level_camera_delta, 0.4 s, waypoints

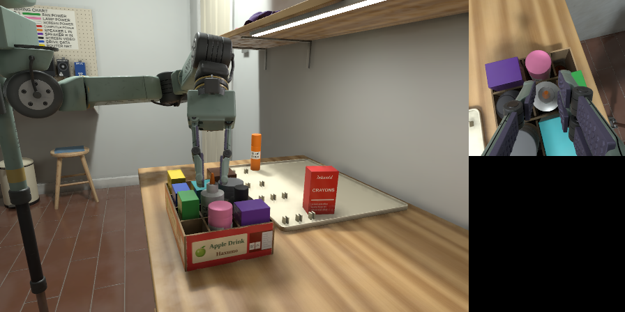R -35 159 472, 5 82 -57, -100 0 -8, 26. Base. Camera 1082, 0 26 97, 100 -2 0

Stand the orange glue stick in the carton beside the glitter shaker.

R515483556500500500504 B500500500
